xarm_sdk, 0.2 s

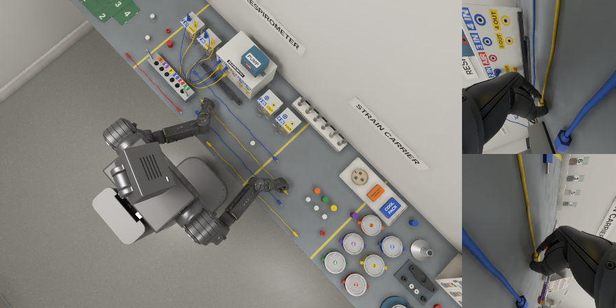R 428 -377 10, 0 -75 -67, 100 -1 1, 8, tips 12 26 104, 12 56 106, 5 36 62, -8 34 55, -18 33 50. L 438 261 10, 3 74 -67, -100 3 -1, 6, tips 12 -27 105, 12 -55 107, 6 -36 62, -8 -34 55, -18 -33 50. Base. Camera 219 -192 1428, 9 10 -99, 73 -68 0
right.set_servo_cartesian([428.1, -376.8, 9.6, 179.0, 48.2, 88.5])
right.set_gripper_position(81)
right.move_thumb(11.5, 25.7, 104.3)
right.move_index(12.3, 55.6, 105.7)
right.move_middle(5.1, 36.3, 62.3)
right.move_ring(-8.4, 33.6, 55.2)
right.move_little(-17.6, 32.5, 50.3)
left.set_servo_cartesian([437.7, 261.3, 10.2, -179.2, 47.9, -91.0])
left.set_gripper_position(61)
left.move_thumb(11.9, -27.2, 104.7)
left.move_index(12.2, -54.9, 106.9)
left.move_middle(5.7, -36.3, 62.5)
left.move_ring(-8.3, -34.2, 54.9)
left.move_little(-18.0, -32.7, 49.9)
base.move(0.0, 0.0, 0.0)

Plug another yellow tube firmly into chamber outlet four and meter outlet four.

right.set_servo_cartesian([426.6, -377.7, 5.7, 179.9, 48.0, 89.1])
right.set_gripper_position(0)
right.move_thumb(12.4, 28.9, 104.2)
right.move_index(13.3, 49.1, 105.2)
right.move_middle(4.7, 36.5, 62.0)
right.move_ring(-8.5, 34.0, 55.0)
right.move_little(-17.4, 32.5, 50.4)
left.set_servo_cartesian([436.5, 262.7, 6.7, -180.0, 47.8, -91.5])
left.set_gripper_position(0)
left.move_thumb(12.9, -31.1, 104.7)
left.move_index(14.2, -43.9, 105.8)
left.move_middle(5.7, -36.3, 62.6)
left.move_ring(-8.3, -34.2, 55.0)
left.move_little(-17.4, -32.8, 49.1)
